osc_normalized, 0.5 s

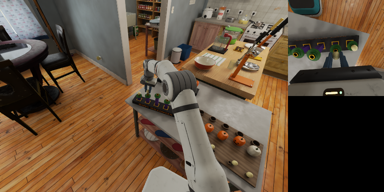R 582 459 159, 0 2 -100, -7 100 2, 22. Base. Camera -4 188 745, 63 33 -71, 46 -89 0

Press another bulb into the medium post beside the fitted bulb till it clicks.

[0.002, 0.003, -0.082, 0.000, 0.000, 0.000, 1.00, 0.000, 0.000, 0.000]
